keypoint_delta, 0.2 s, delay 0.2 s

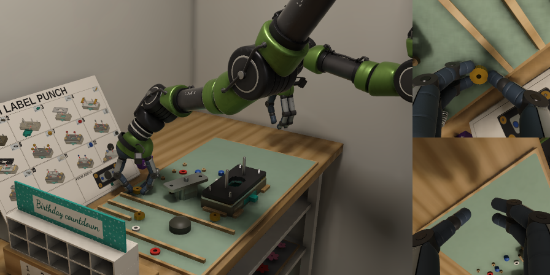R 227 518 1441, 0 100 0, 48 0 -88, 27, tips 0 -23 145, 12 22 146, -12 22 146. L -167 604 1161, 0 100 0, -99 0 -15, 15, tips 0 15 145, 12 -17 147, -12 -17 146. Base. Camera 630, 1 37 93, 100 -2 0

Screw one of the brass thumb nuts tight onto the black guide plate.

R500500500498500504502500496t500500500i500501500m500501500 L509472496514500502485499499t500489495i500511496m500510497 B500500500
